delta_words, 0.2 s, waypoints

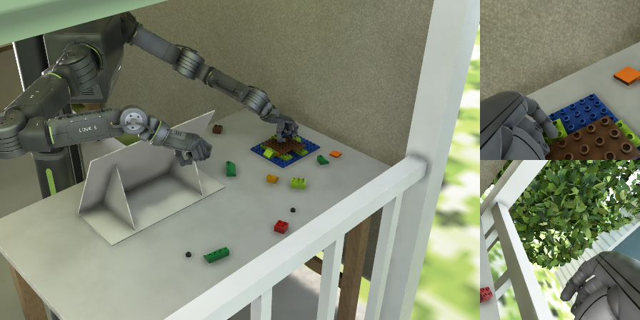R -108 803 1221, 34 94 -1, 94 -34 -1, 15, tips 14 20 91, 14 59 91, 5 37 62, -8 34 55, -17 33 50. L 172 1043 1732, 25 93 -28, -73 -1 -68, 22, tips 14 -15 90, 13 -63 92, 6 -37 63, -8 -34 55, -18 -33 50. Base. Camera 1077, 0 55 84, 100 0 0

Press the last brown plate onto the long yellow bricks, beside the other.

R left 2 ccw 1 open 1t500500500i500500500m500500499r500500499l499500500 L left 2 down 14 close 1t500500501i500500500m500500500r500500500l500500499 B500500500
